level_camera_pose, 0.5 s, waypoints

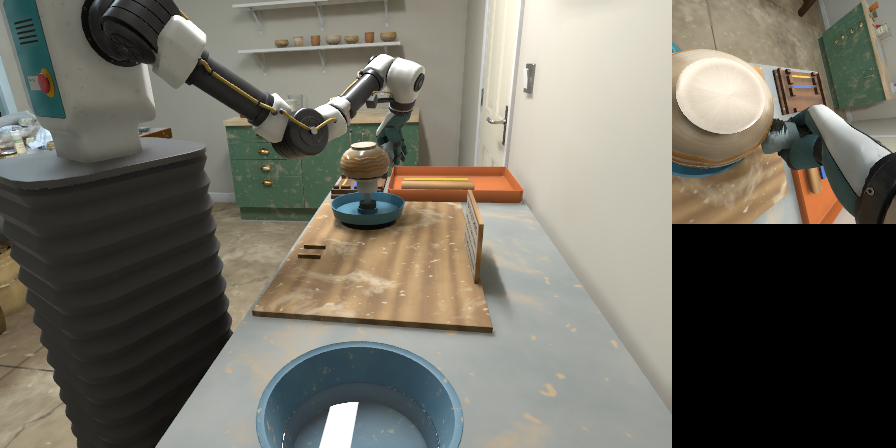R 149 259 1118, 25 96 -9, -50 21 84, 0, tips 16 46 121, 22 59 125, 4 56 125, -13 51 122, -28 54 109. Base. Camera 412, -2 36 93, 100 5 0
R537565529525596491450521584000t500500500i500500500m500500500r500500500l500500500 B500500500

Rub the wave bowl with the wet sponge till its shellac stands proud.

R542560514530595488473520594000t502521489i498483493m500493496
